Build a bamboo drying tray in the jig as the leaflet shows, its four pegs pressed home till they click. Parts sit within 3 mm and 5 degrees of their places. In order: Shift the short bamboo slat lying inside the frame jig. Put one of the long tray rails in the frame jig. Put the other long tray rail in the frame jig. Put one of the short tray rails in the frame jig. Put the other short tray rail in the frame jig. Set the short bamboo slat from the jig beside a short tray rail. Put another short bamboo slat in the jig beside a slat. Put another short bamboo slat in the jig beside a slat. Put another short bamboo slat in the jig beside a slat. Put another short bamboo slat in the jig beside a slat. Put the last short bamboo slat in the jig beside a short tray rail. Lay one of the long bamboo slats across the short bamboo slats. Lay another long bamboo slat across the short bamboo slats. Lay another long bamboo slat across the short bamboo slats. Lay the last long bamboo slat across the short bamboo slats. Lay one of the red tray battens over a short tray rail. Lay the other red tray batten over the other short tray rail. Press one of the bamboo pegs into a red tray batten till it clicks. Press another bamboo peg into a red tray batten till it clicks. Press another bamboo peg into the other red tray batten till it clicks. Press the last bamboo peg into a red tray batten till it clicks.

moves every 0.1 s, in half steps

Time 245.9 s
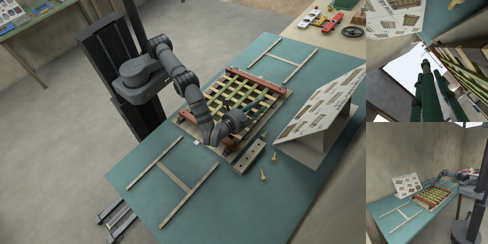C552 R554693412578515561491599486036e476645407

B500512500
hold
hold
hold
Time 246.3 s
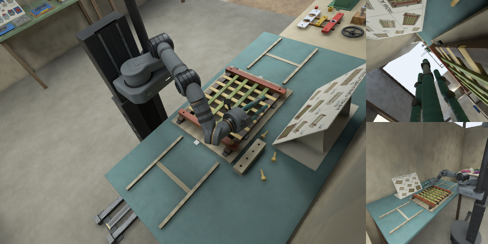C552 R555693413578515561492599487036e478645409

hold
hold
hold
hold
R498494494498504504494
